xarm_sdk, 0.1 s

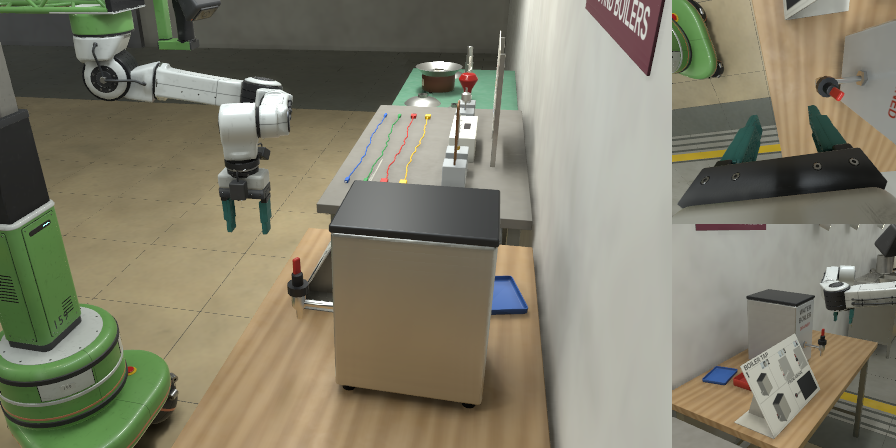R 769 -257 319, 0 0 -100, 100 6 0, 66. Base. Camera 1245 -1320 888, -23 87 -44, 97 25 -3
arm.set_servo_cartesian([768.5, -256.6, 319.3, 179.9, 0.0, 93.6])
arm.set_gripper_position(597)
base.move(0.0, 0.0, 0.0)

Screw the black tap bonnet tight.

finish()
